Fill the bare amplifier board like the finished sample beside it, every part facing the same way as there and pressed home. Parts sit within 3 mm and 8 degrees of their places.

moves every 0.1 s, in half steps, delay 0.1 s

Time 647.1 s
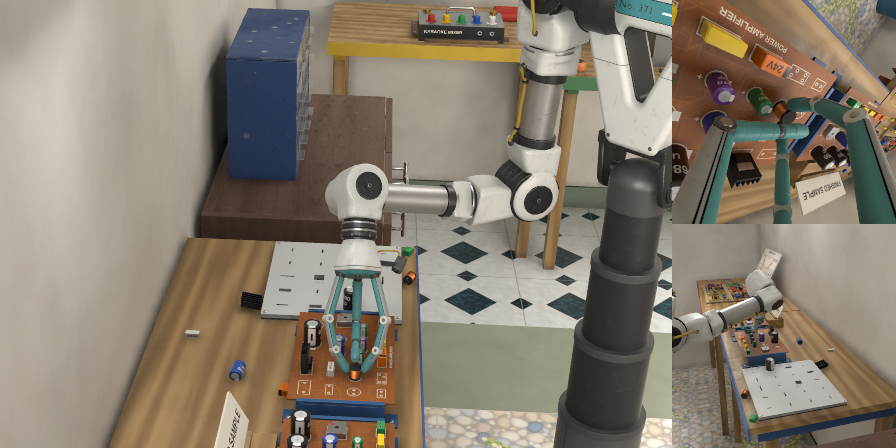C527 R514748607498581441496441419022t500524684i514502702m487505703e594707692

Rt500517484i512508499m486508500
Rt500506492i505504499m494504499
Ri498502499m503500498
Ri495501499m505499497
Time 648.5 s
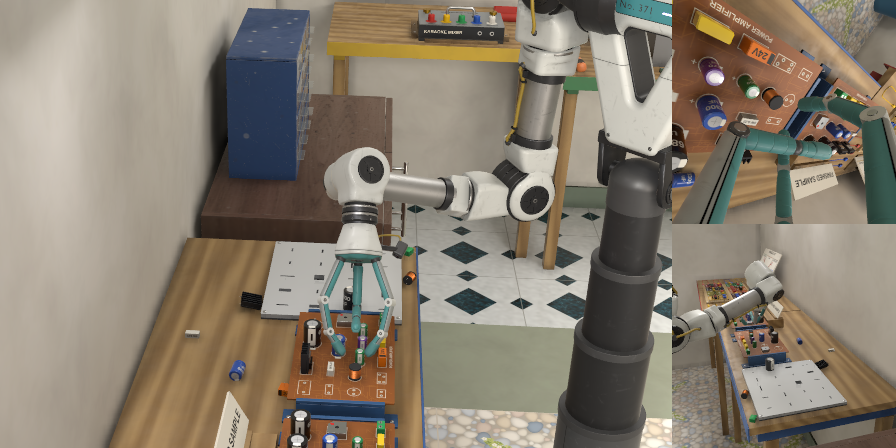C527 R514738607498581441496441420050t500546664i521512700m479512699e592706691

R502426501e441492540
R503440499e445490540
R504464500e462492531
R504480500
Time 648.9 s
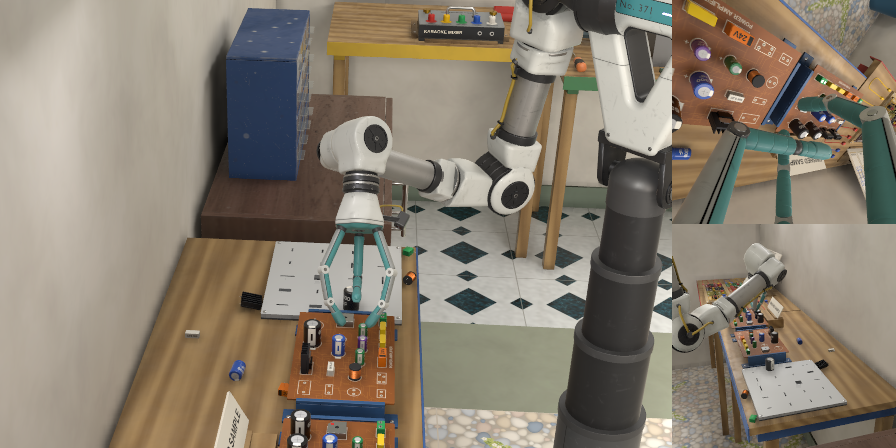C527 R514725607498581441496441419050t500546664i521512700m479512699e583705697

hold
hold
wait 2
R503498499
R503496495
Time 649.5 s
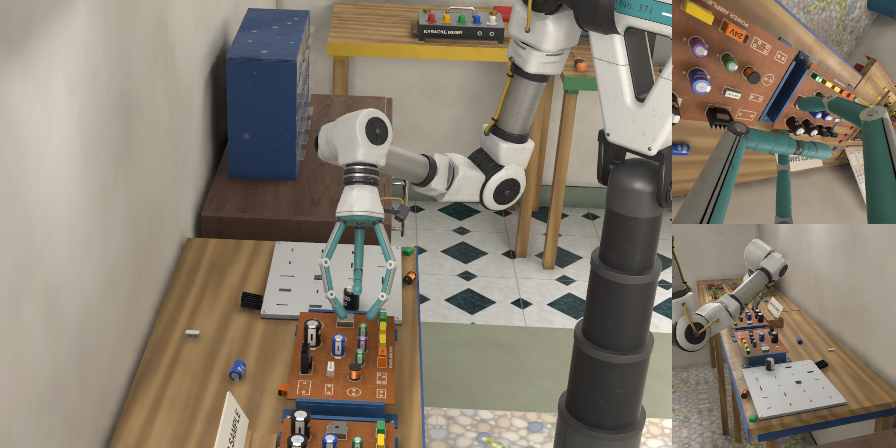C527 R514723608498581441496441420050t500546664i521512700m479512699e580705699

R504492489499498502500
R506486481498494503500e484498500
R509480473497490505500e474496501
R510474466495486504500e465492501
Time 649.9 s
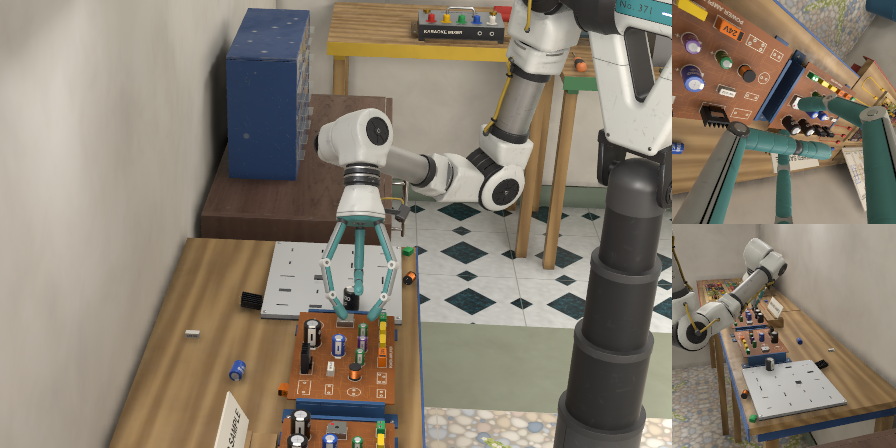C527 R515722605498580440499440420050t500546664i521512700m479512699e579705698

R514468460495484504500e459490500
R518464453494480506500e453488498
R521462447496478507500e445486496
R524460445495476509500e440482496
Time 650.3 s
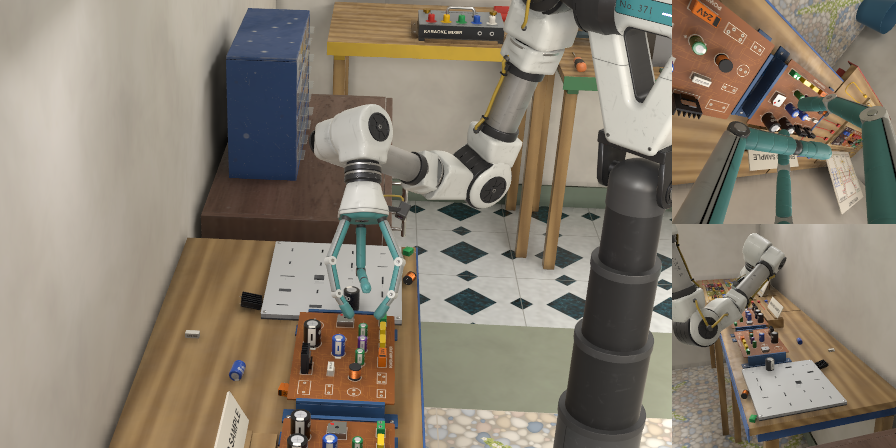C527 R517717598502579438508438422050t500546664i521512700m479512699e573703698

R528458442495474509500e433478497
R534458444497470510500e429472496
R538460448498468508500e423466498
R541464452501466507500e419462498
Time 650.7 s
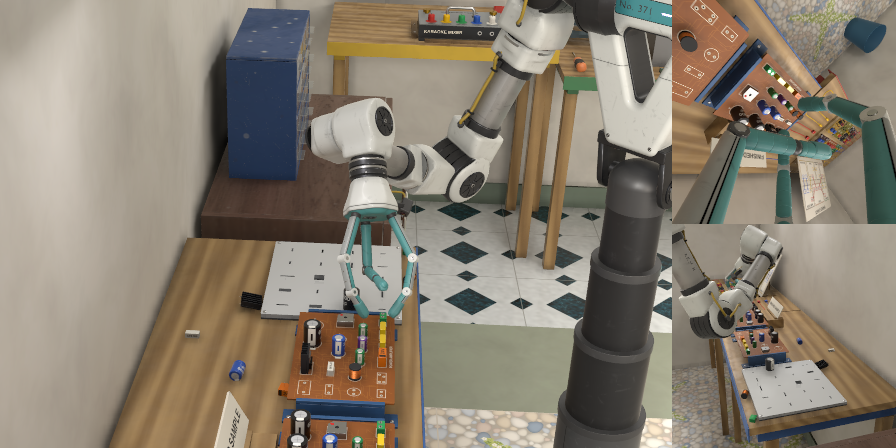C527 R522710588508578437524438426050t500546664i521512700m479512699e562700697

R543470457502466508500e415456500
R543474465505466507500e414450502
R543482476508468507500e412444505
R539492488510468506500e411438507
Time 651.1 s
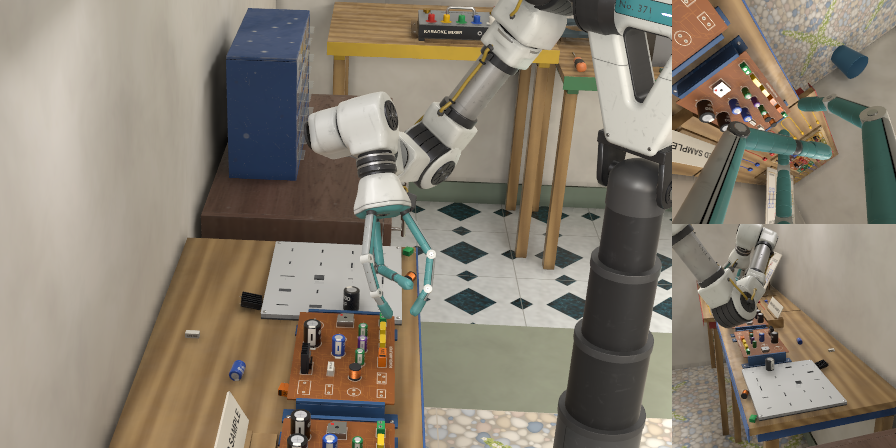C527 R529706581516579441541441431050t500546664i521512700m479512699e548693696

R534500501515470506500e411430512
R524508514519472504500e413422515
R517514526519472504500e416416522
R517518530513468501500e423414530
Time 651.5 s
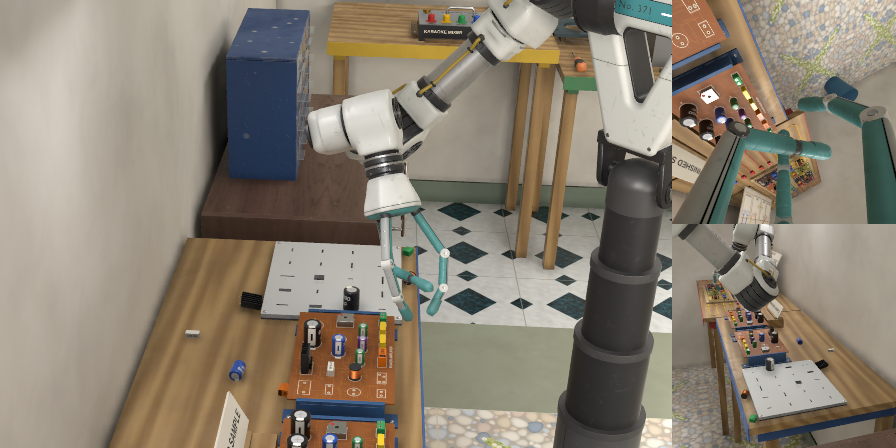C527 R535706582522585452555449434050t500546664i521512700m479512699e533681697

R532516525498458499500e435418541
R551506508475448495500e454432550
R562494492456446493500e469448554
R563484478443450495500e482462556
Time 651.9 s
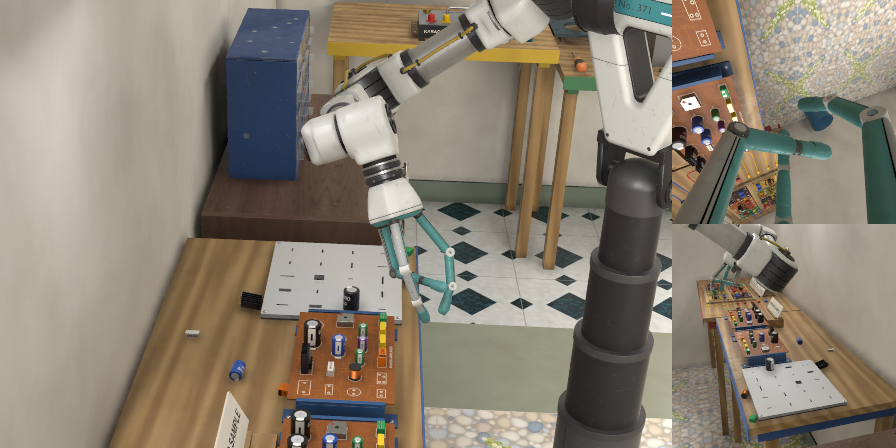C527 R541709586534583456570446453050t500546664i521512700m479512699e521667703

R550476473437460497500e490468554
R532474472436470500500e495470554
R508476474437482506500e498472556
R482482478439496511500e499470559
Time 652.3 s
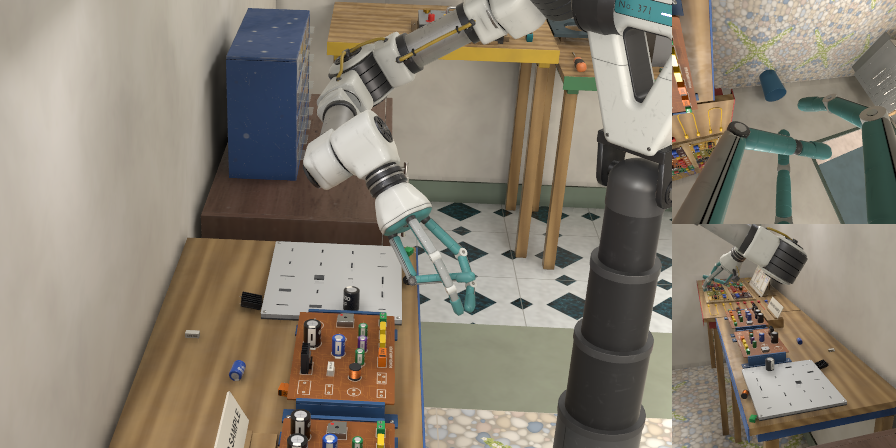C527 R550704580548564440576436491050t500546664i521512700m479512699e518661711

R457484487444508517500e501468563
R434480499451518518500e504466569
R415466516459528516500e510462579
R405452534467534509500e515458587
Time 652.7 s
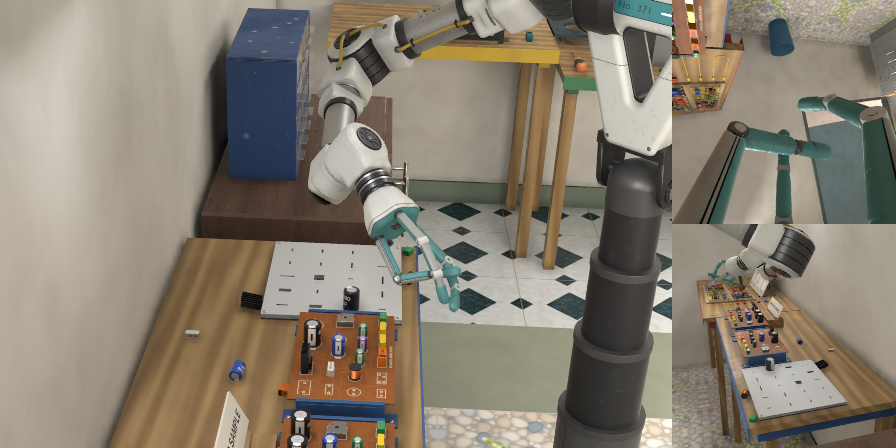C527 R541699577540546420581442508050t500546664i521512700m479512699e518655721

R403440546475536504500e519452589
R404440556482536499500e521448588
R405448561489536499500e524448583
R409462568497536498500e525442578
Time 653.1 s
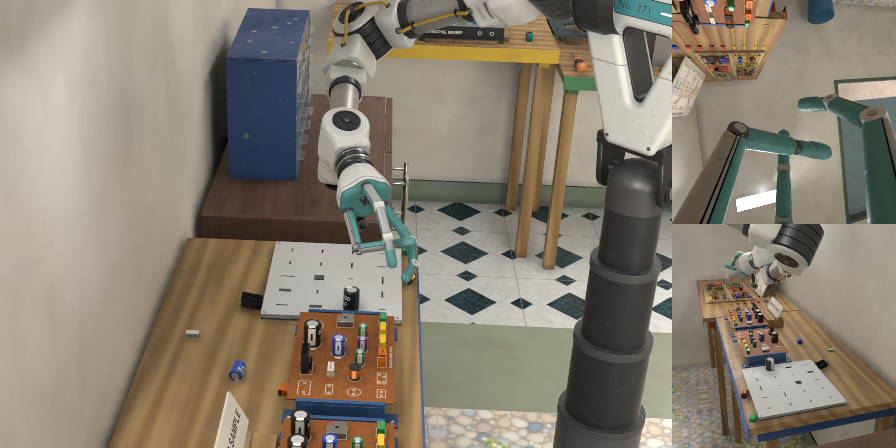C527 R523690585521534409583445499050t500546664i521512700m479512699e520647736

R413478573503536499500e525438574
R421494579511534501500e524434567
R429510577518532501500e521436556
R435522566523532497500e517448539
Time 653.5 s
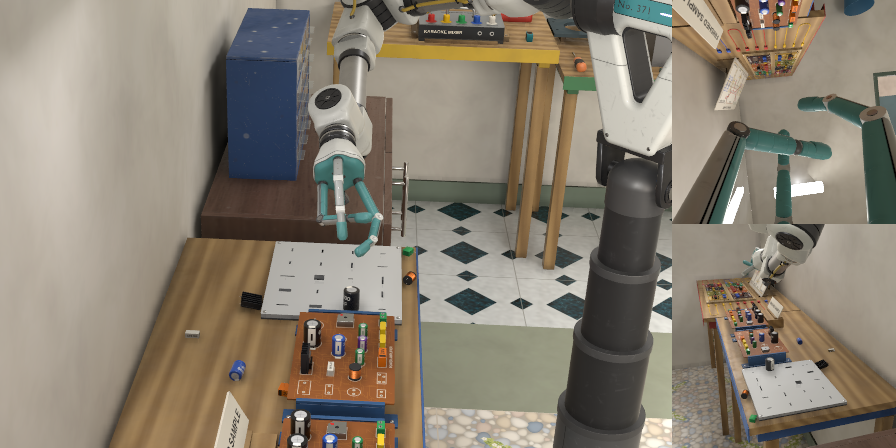C527 R506687598503537407581445480050t500546664i521512700m479512699e523636748

R439534546526534491500
R449548517528536484500e498504496
R462556490531536478500e487538470
R484560468531530474500e480558450
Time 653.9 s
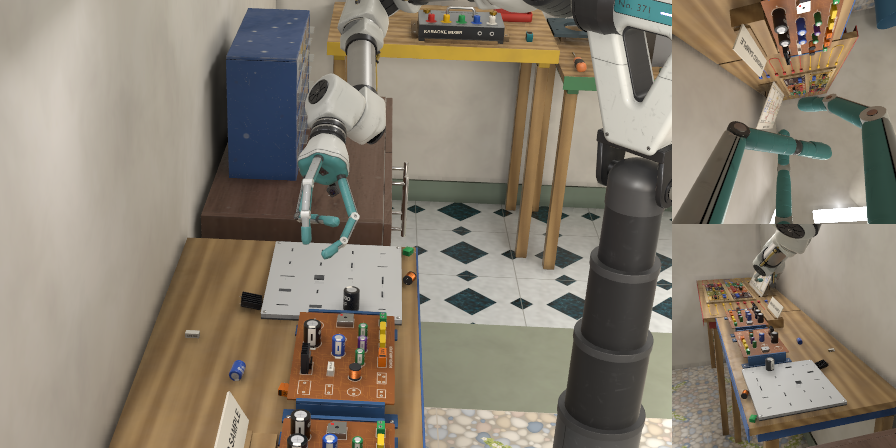C527 R495694605487550414571445457050t500546664i521512700m479512699e525630752

R509562457535522471500e474560437
R528562458538514473500
R540564465542506475500
R542562478546500480500
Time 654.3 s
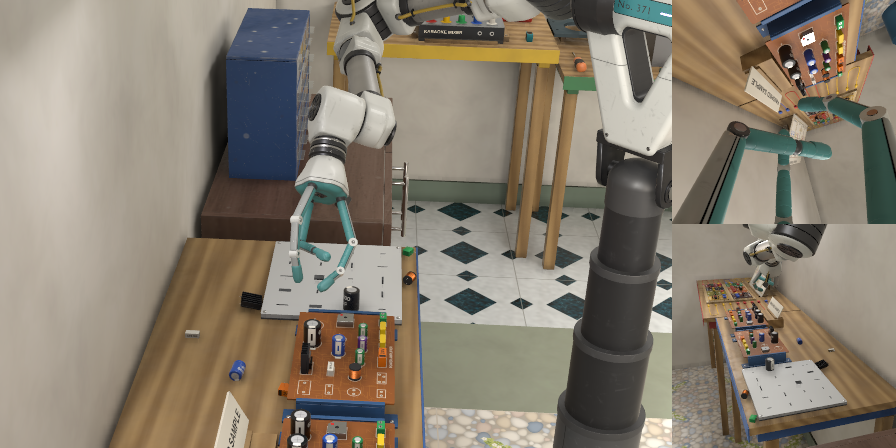C527 R495706600487568428556445438050t500546664i521512700m479512699e521640742

R541556489546496484500e467514424
R535548499544492491500e467500428
R529538505544490495500e469496432
R526530510543490497500e471490438
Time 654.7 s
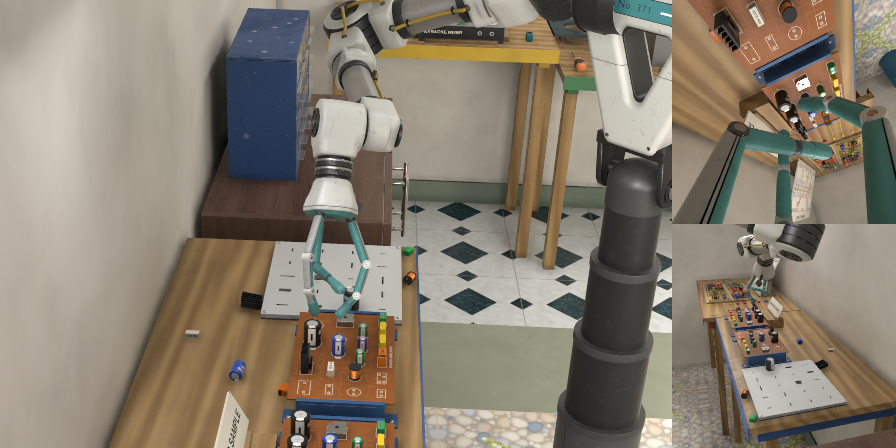C527 R502718599495585447553458427050t500546664i521512700m479512699e515645729

R524520514540488498500e473486439
R521514516538488498500e475482442
R520506518535488499500e478480446
R517502519534488501500e480480450
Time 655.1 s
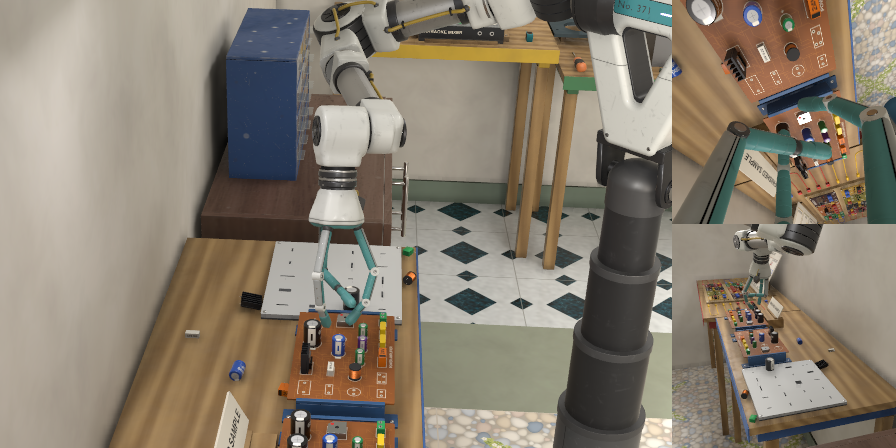C527 R506722603500595468558474423050t500546664i521512700m479512699e511643717

R514498520531488502500e483480453
R511494518529490502500e486482460
R508492518525490500500e487482465
R506490517522492501500e490484469
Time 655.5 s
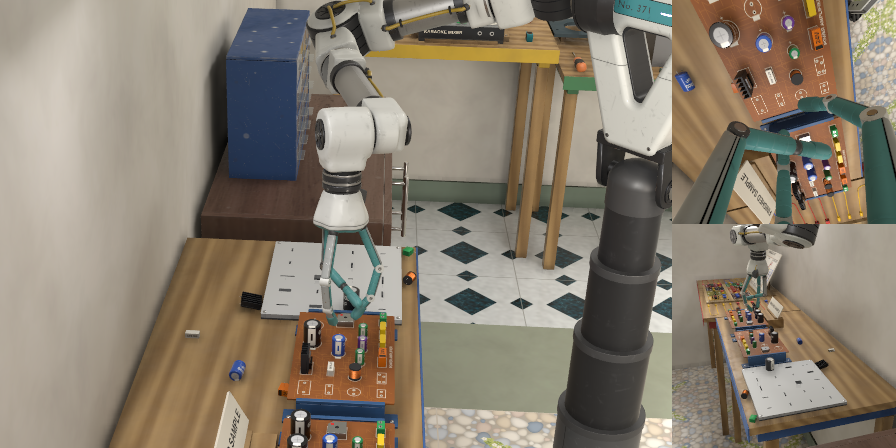C527 R508723607501599486563489423050t500546664i521512700m479512699e507640709

R506490515520492502500e491484474
R505490512517494503500e493486480
R504490509513496501500e494488485
R503492506509496500500e496492491
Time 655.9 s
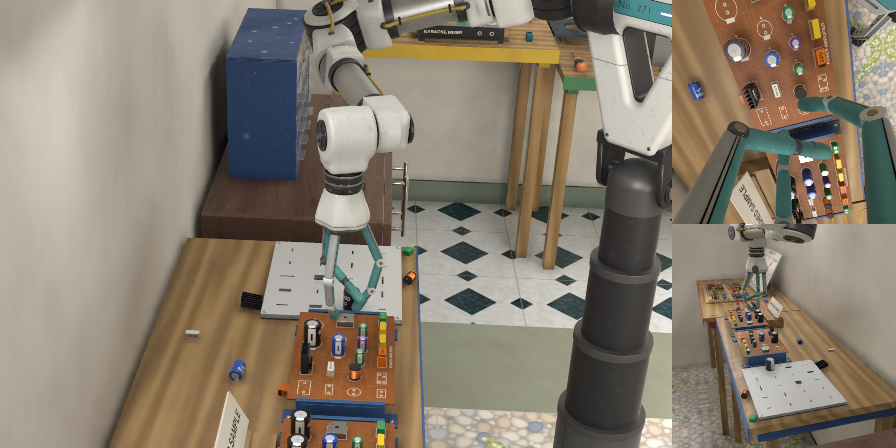C527 R508721610500600497567497425050t500546664i521512700m479512699e506637704

R502494505
R502496504
R503498502502500501500
hold
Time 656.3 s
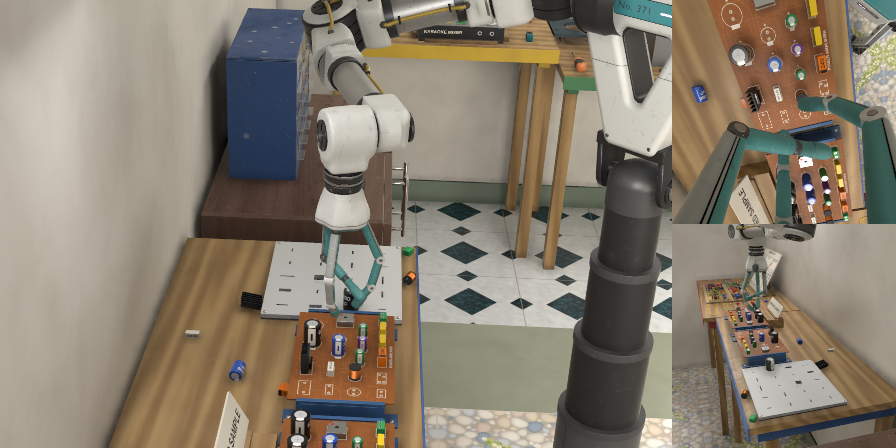C527 R508721611500600500568499426050t500546664i521512700m479512699e505636702

hold
hold
B502500500
B511502500
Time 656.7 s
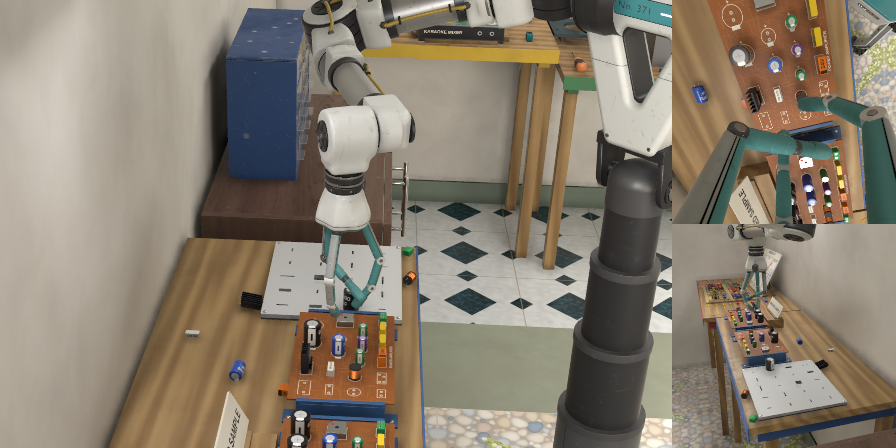C527 R508721611500600500567500426050t500546664i521512700m479512699e505636702

B525505500
B539507500
B546508500
B545508500
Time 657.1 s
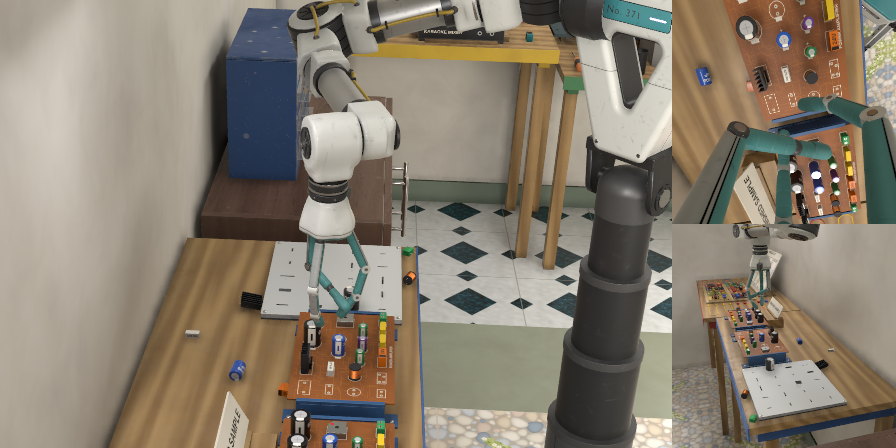C527 R500721601500600500567500426050t500546664i521512700m479512699e499636694

B535506500
B520503500
hold
hold
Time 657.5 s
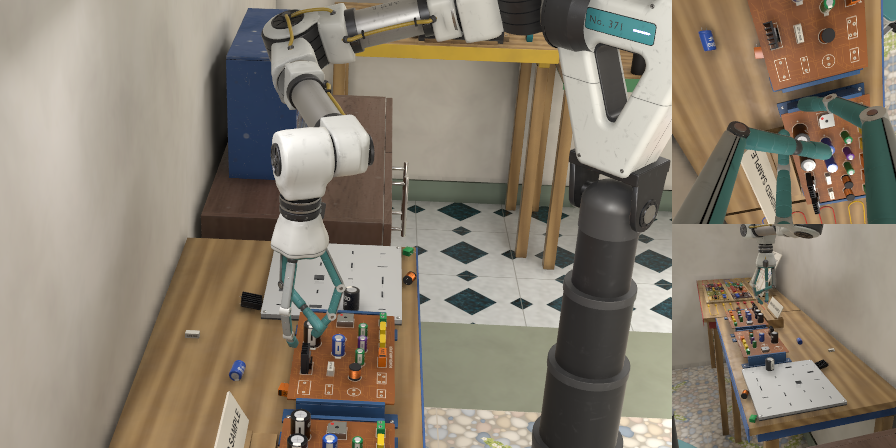C527 R492721590500600501568500426050t500546664i521512700m479512699e490636682

hold
hold
hold
hold
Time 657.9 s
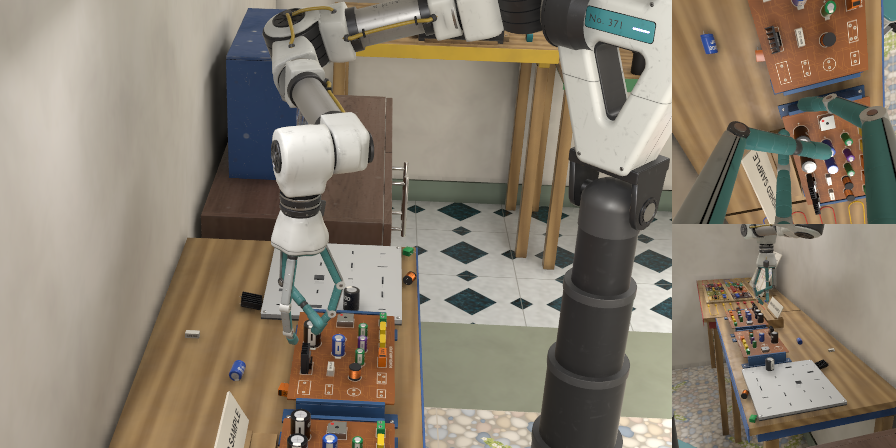C527 R492721592500600500567500426050t500546664i521512700m479512699e490636682

hold
hold
hold
R495496504507510499500
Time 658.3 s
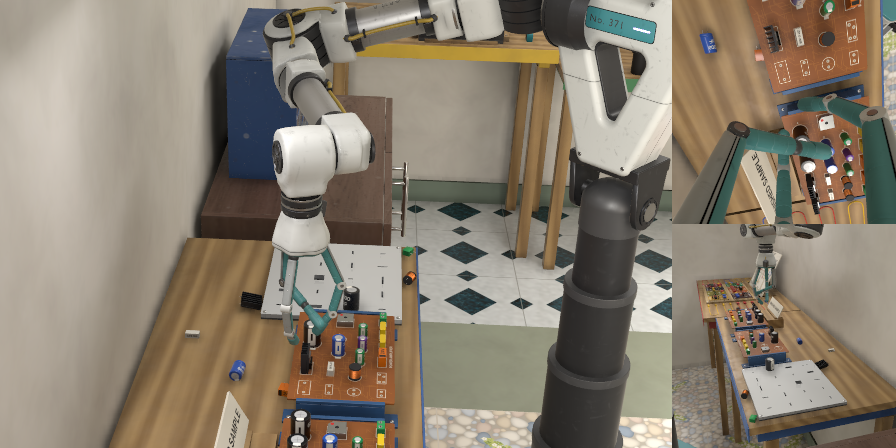C527 R492721591500600500568500426050t500546664i521512700m479512699e490636682

R487494511517522498500
R472496521529534498500
R460502530539544499500
R443514544546552503500
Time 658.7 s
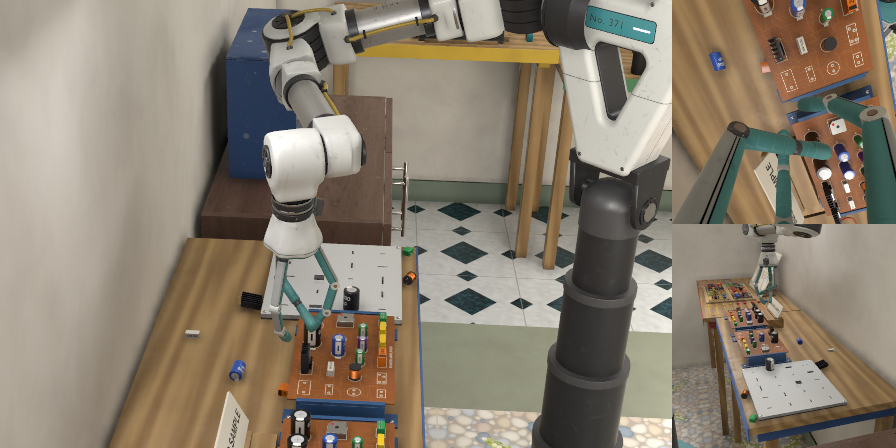C527 R489721594502599511557508418050t500546664i521512700m479512699e489636678

R434528555552558506500
R430546559554558510500
R429562561554556514500
R433582557552550518500
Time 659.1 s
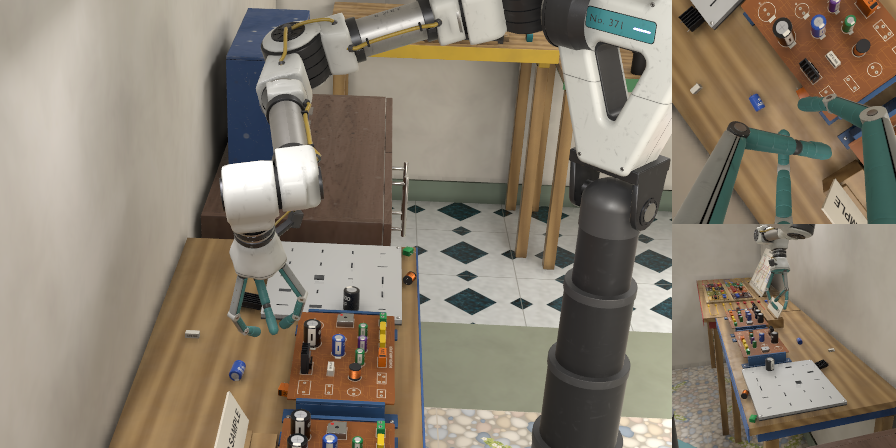C527 R478726605508592539527535410050t500546664i521512700m479512699e490638667

R441594552550546521500
R451598541545538521500e551556386
R463594532538532522500
R474578522529522518500
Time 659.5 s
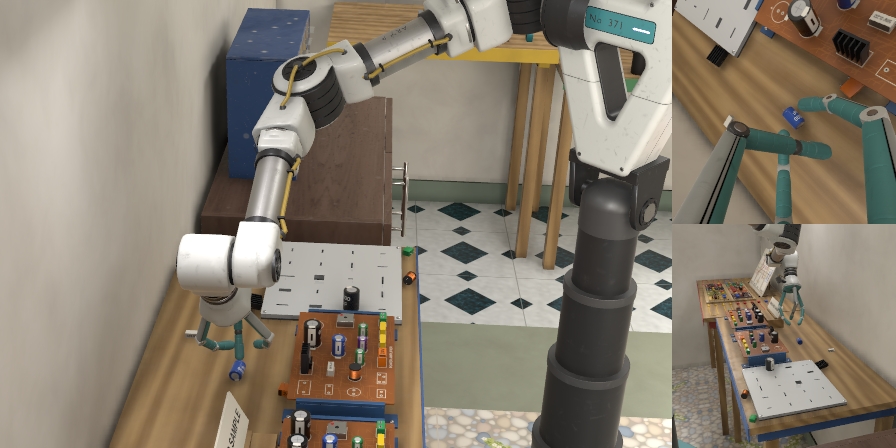C527 R468742615513578561499562421050t500546664i521512700m479512699e495646650

R485562514520514514500
R495536509511508509500
R500516504
hold
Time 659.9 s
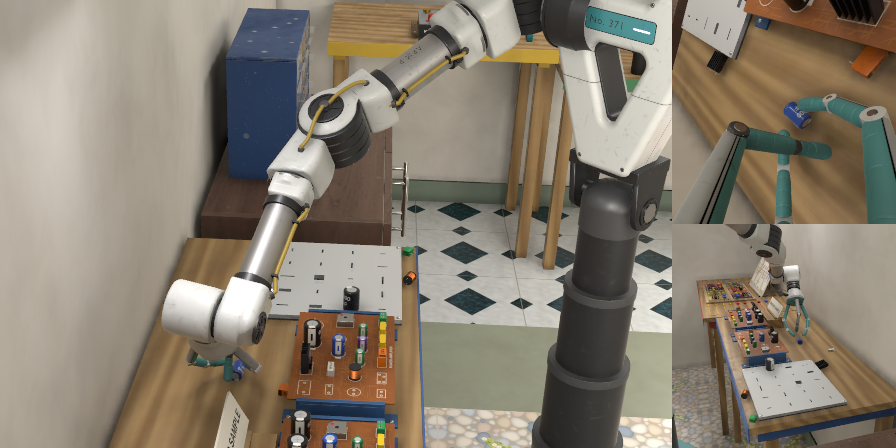C527 R465751618514571569488570430050t500546664i521512700m479512699e506655633

hold
hold
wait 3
R506496501
hold
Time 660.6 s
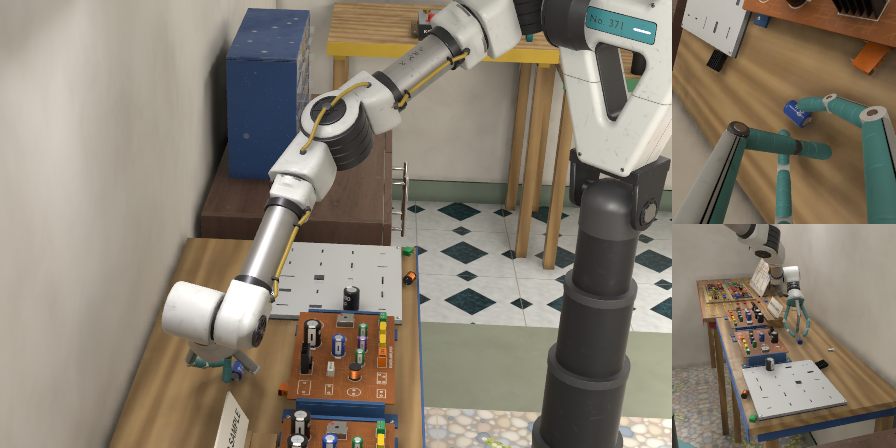C527 R465752618513571569487570430050t500546664i521512700m479512699e507655632

hold
hold
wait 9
R506508501499498502500
R508520502
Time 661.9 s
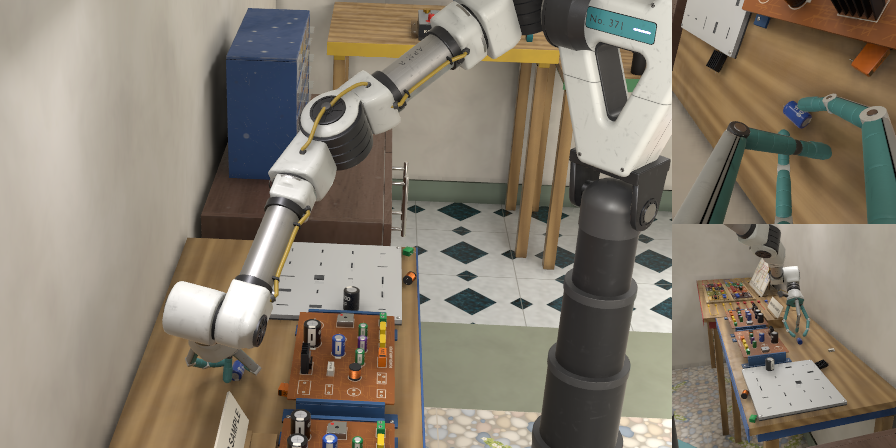C527 R465752618513571569487570430050t500546664i521512700m479512699e506655632

R508528502
R506526501500498500500
R503516502
R504508500
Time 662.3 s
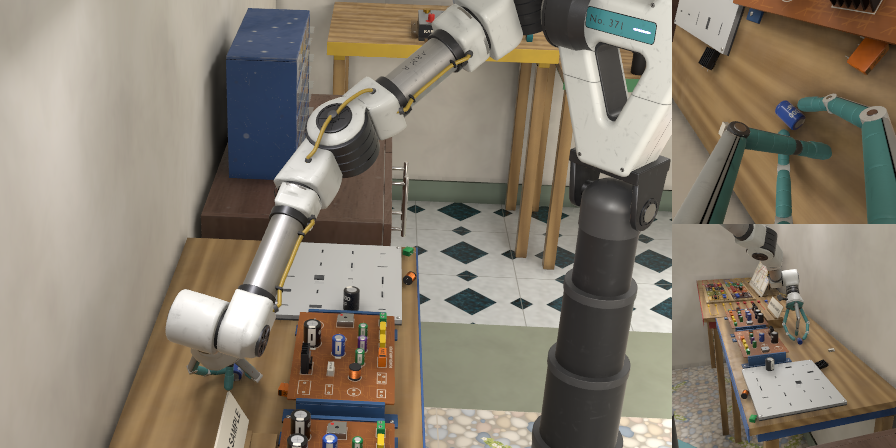C527 R465756618512572569488570429050t500546664i521512700m479512699e510658629

hold
R505498503
hold
hold
hold
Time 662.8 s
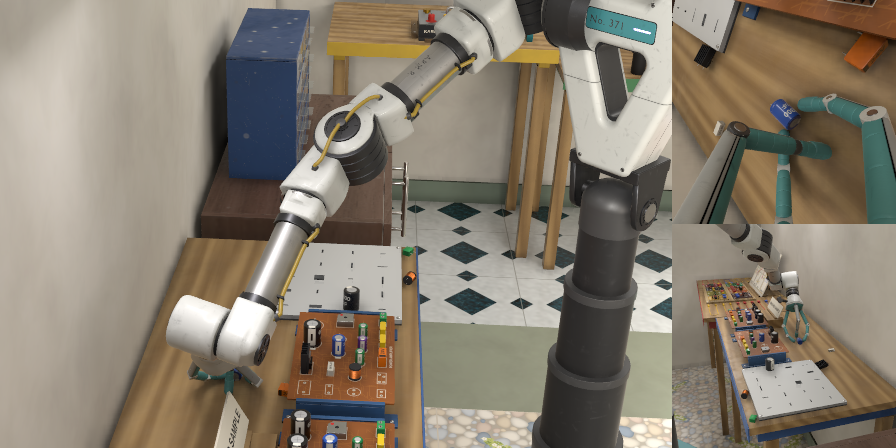C527 R465758618512572569488570429050t500546664i521512700m479512699e512659627

hold
hold
R505494503
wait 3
Ri487493500m512493501
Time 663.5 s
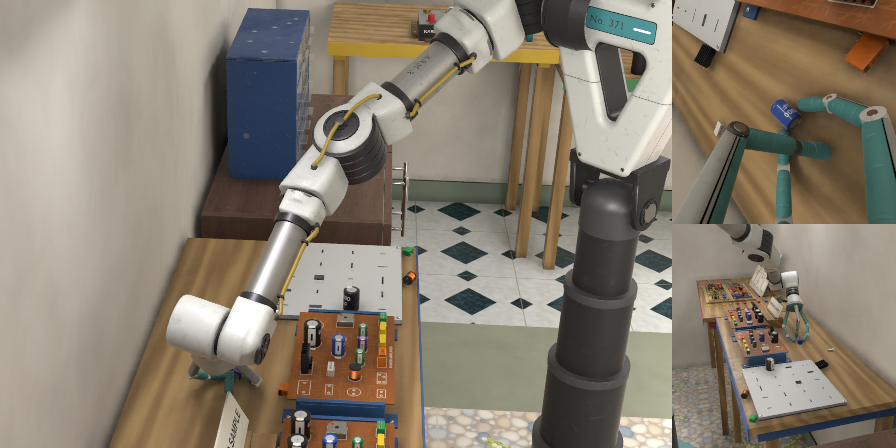C527 R465758618512572569488570429050t500546664i521512700m479512699e512659627

hold
Ri487493499m513493500
Ri485493497m517493497
Ri482493496m519494496
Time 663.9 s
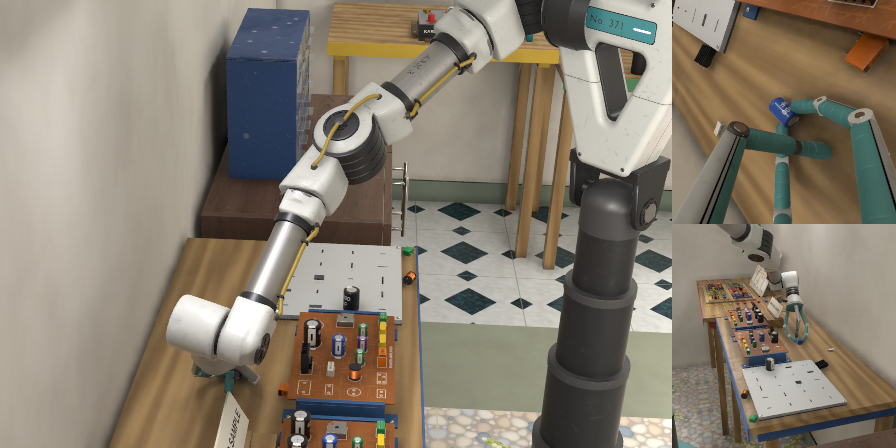C527 R465758618512572569488570429039t500546664i514506701m485506702e512659627

Ri482495496m518496496
Rm517498496
Ri482498495
hold
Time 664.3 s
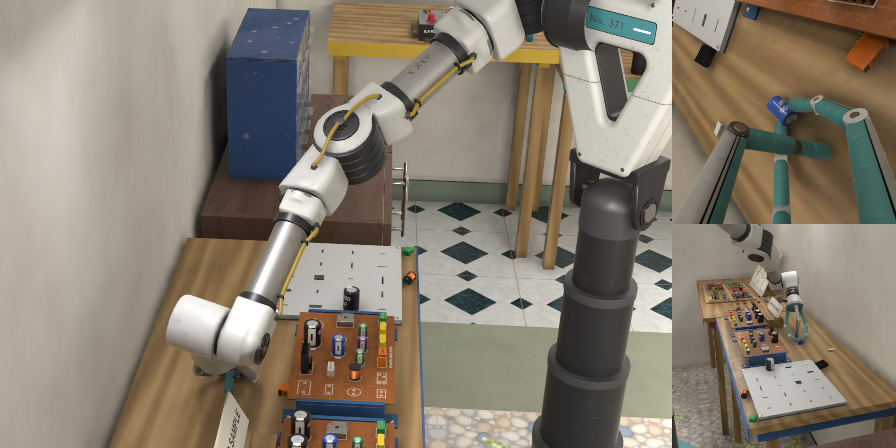C527 R465758618512572569488570429038t500546664i514503703m485504703e512659627

hold
R510474503
R513454505499500502500
R516438509491500504500
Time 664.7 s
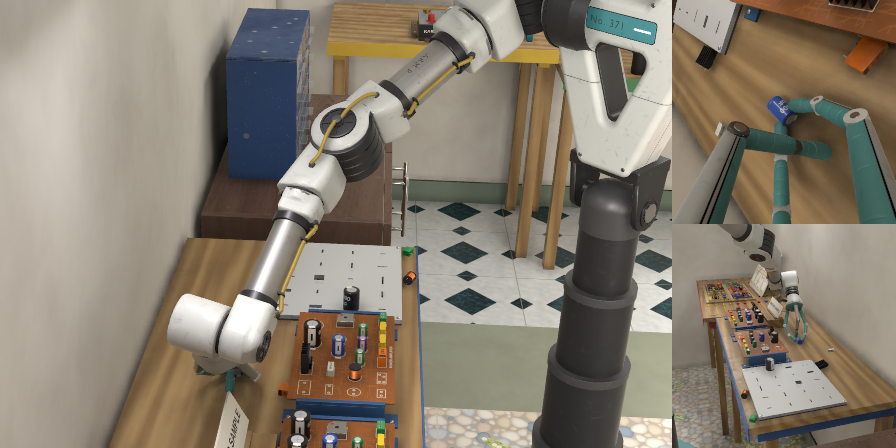C527 R466756618512572569488570429038t500546664i514504703m485504703e510659629

R520434514483502509500e423448620
R523434516476502510500
R530432517470504513500
R539428520460504514500
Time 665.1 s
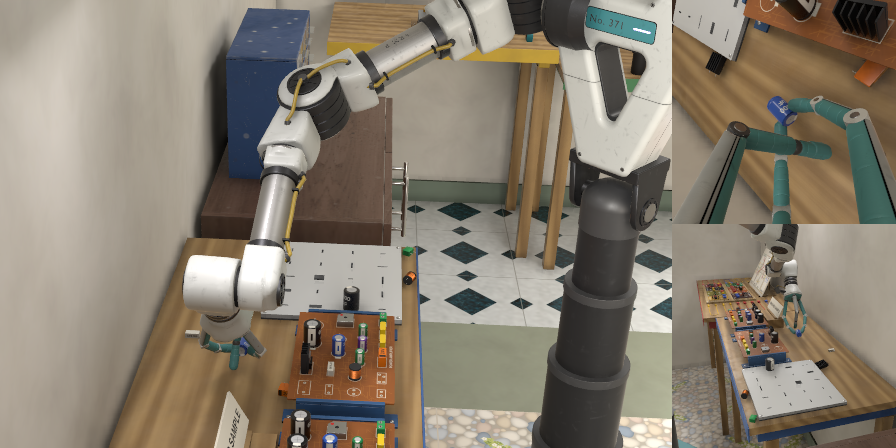C527 R468746619508579561484562423038t500546664i514504703m485504703e497650649

R548422525452506516500
R560420532444506519500
R569426537438506520500
R576436541435508521500
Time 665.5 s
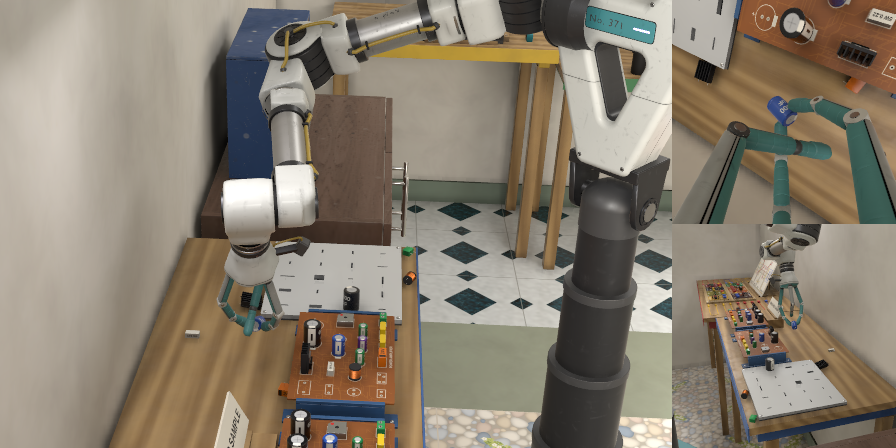C527 R475735622499593536477535409038t500546664i514504703m485504703e491641679

R579444540434508520500
R580456541432508519500
R575466538429506520500
R548480534427506519500
